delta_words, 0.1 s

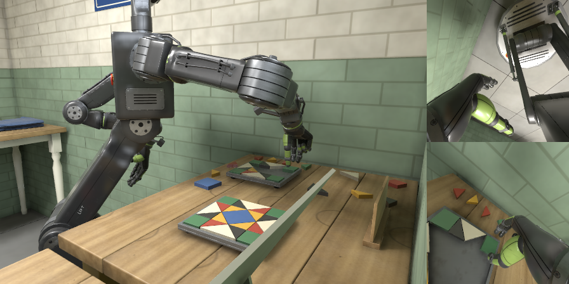R 261 265 962, 0 100 0, 59 -1 81, 46, tips 15 16 125, 24 77 125, 6 77 126, -10 40 66, -22 39 59. L -353 380 1166, -77 46 -43, -29 -87 -41, 96, tips 15 12 123, 21 -106 124, 4 -106 125, -13 -107 122, -28 -104 102. Base. Camera 1135, 0 21 98, 100 0 0

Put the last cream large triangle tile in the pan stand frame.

R right 14 up 2 near 1 cw 2 close 1t500500500i500500500m500501500r500499501l500500500 L right 0 tipaway 0 B500500500
